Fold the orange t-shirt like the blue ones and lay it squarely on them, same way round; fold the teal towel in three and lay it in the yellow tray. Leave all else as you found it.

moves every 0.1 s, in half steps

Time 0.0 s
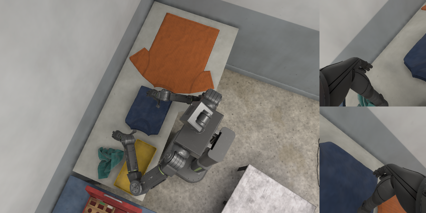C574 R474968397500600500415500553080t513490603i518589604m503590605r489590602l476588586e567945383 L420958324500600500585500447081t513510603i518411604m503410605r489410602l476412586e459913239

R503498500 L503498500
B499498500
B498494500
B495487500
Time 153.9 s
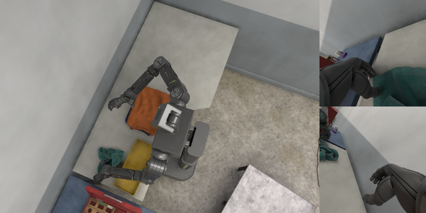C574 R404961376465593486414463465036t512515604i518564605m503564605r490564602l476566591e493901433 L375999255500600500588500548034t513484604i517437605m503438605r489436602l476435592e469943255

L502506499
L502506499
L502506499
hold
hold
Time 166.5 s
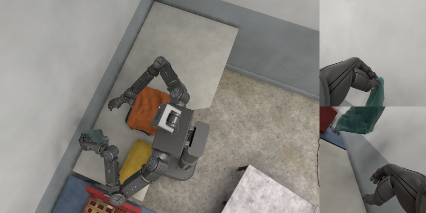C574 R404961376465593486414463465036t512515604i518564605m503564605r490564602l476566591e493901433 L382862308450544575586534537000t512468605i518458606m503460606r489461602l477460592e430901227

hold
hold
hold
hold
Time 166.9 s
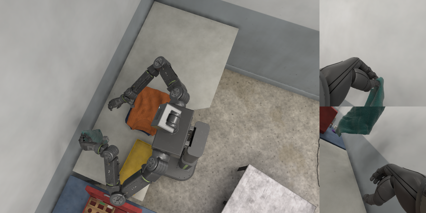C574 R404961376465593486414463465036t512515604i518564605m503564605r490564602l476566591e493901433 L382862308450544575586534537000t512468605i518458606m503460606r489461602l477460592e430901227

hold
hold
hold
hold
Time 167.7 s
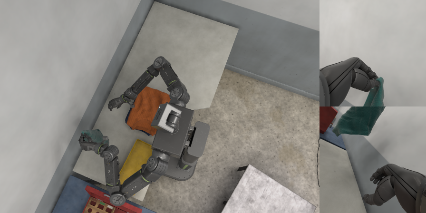C574 R404961376465593486414463465036t512515604i518564605m503564605r490564602l476566591e493901433 L382862308450544575586534537000t512468605i518458606m503460606r489461602l477460592e430901227

hold
hold
hold
hold
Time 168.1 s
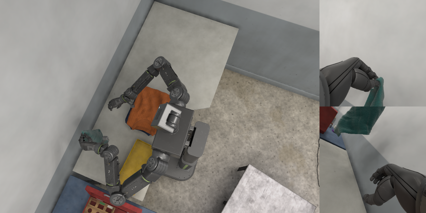C574 R404961376465593486414463465036t512515604i518564605m503564605r490564602l476566591e493901433 L382862308450544575586534537000t512468605i518458606m503460606r489461602l477460592e430901227

hold
hold
hold
hold
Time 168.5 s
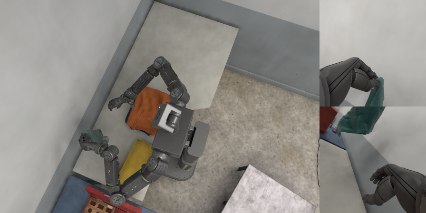C574 R404961376465593486414463465036t512515604i518564605m503564605r490564602l476566591e493901433 L382862308450544575586534537000t512468605i518458606m503460606r489461602l477460592e430901227

hold
hold
hold
hold
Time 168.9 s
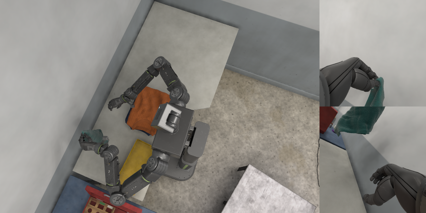C574 R404961376465593486414463465036t512515604i518564605m503564605r490564602l476566591e493901433 L382862308450544575586534537000t512468605i518458606m503460606r489461602l477460592e430901227

hold
hold
hold
hold
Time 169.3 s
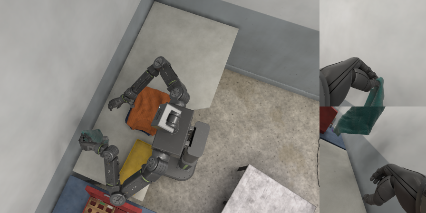C574 R404961376465593486414463465036t512515604i518564605m503564605r490564602l476566591e493901433 L382862308450544575586534537000t512468605i518458606m503460606r489461602l477460592e430901227

hold
hold
hold
hold
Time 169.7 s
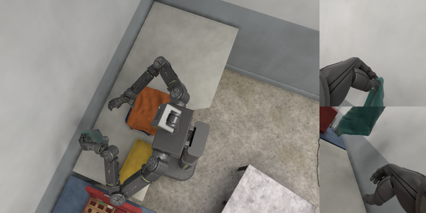C574 R404961376465593486414463465036t512515604i518564605m503564605r490564602l476566591e493901433 L382862308450544575586534537000t512468605i518458606m503460606r489461602l477460592e430901227

hold
hold
hold
hold
hold
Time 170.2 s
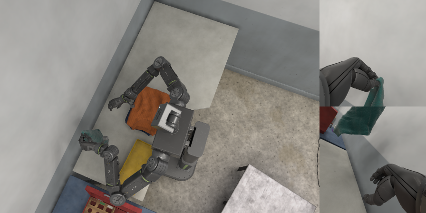C574 R404961376465593486414463465036t512515604i518564605m503564605r490564602l476566591e493901433 L382862308450544575586534537000t512468605i518458606m503460606r489461602l477460592e430901227

hold
R503498500i500501500r500501500 L503498500
R507496502497504500500t500494500i500506500m500506500r500506500l501505500 L501498504497500503500
R511492507496508501500t500493500i500507500m500507500r500507500 L500498513492500506500
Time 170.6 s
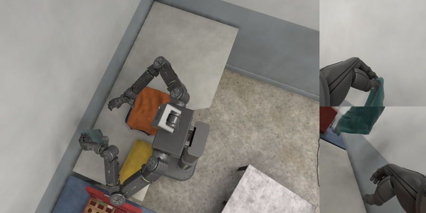C574 R404961376465593486414463466039t512514604i518565606m503565605r490566602l477567592e494901433 L382862309450544575586534537000t512468605i518458606m503460606r489461602l477460592e430901227

R520488512490514501500 L498498523486500512500e486490514
R524482516487516503500l500502500 L494498531480500517500
R529480520484520503500l500502500 L493500535477498519500
R531478518481522503500 L492500538474498522500
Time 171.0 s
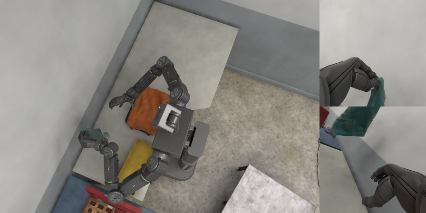C574 R407959378463592483412460476050t512508604i518571605m503571605r490571602l477572592e500902434 L381862313447547570583544533000t512468605i518458606m503460606r489461602l477460592e427900230

R531480518481524503500l500501500 L492500538474498522500
R530480517481524503500 L494500536472500523500
R530480517481524503500 L494502534474500522500
R530478514481524503500 L497502534474500522500
